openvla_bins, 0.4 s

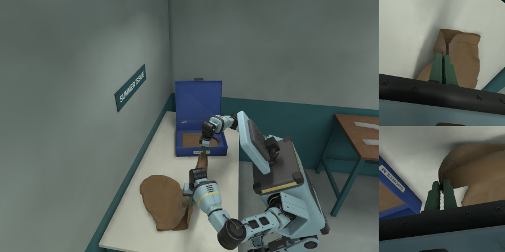R 102 180 1674, -10 82 56, -17 54 -82, 8. L 11 412 1316, -15 82 56, -99 -12 -8, 3. Base. Camera 1292, 1 -84 -55

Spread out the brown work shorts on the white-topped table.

151 149 134 127 133 121 12 147 148 135 127 132 122 2 128 128 128
